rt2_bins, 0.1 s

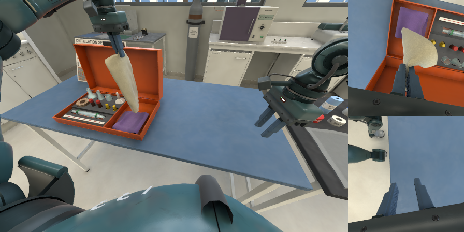R 405 -189 178, -3 14 -99, 97 23 0, 31. L 544 344 312, 0 -6 -100, 2 100 -6, 4. Base. Head 14 44. Camera 109 20 459, 70 17 -69, 24 -97 0

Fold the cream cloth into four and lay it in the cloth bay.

0 128 128 128 128 128 128 183 129 137 126 128 128 128 241 128 128 128 128 128
